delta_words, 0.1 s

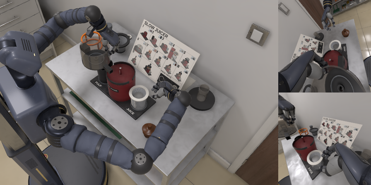R 80 1014 749, -62 77 15, 24 0 97, 26, tips 15 26 124, 24 67 126, 6 67 125, -10 40 66, -21 39 60. L -146 925 942, -21 98 4, -96 -21 19, 0, tips 15 -40 124, 24 -51 125, 6 -52 125, -10 -43 56, -22 -42 51. Base. Camera 1245, 1 80 60, 100 -1 0

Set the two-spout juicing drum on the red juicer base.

R right 0 open 1t500500500i500500500r500500500l500501499 L right 50 up 3 near 11 tipaway 0 open 1t509453466i492526485m497525482r500501500l501500501 B500500500
